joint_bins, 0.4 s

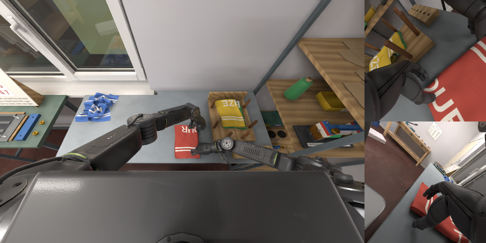R joints 18 46 -73 92 105 -29 -90, 288 -97 27, 1 25 -97, 0 97 25, 60, tips 12 3 104, 20 75 105, 5 75 105, -8 34 54, -18 33 50. L joints 48 -8 -87 37 75 -46 -49, 457 -99 29, 0 24 -97, 0 97 24, 41, tips 12 -12 104, 20 -66 106, 5 -66 105, -8 -34 54, -18 -33 50. Torso joints 850. Base. Head 0 62. Camera 118 -2 761, 47 0 -88, 0 -100 0

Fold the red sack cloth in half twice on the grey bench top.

135 157 118 172 100 138 170 190 128 128 128 128 128 128 128 128 128 128 128 129 128 128 128 141 170 111 209 111 128 195 130 128 128 128 128 128 128 128 128 128 128 128 129 128 128 128 128 128 128 128 128 128
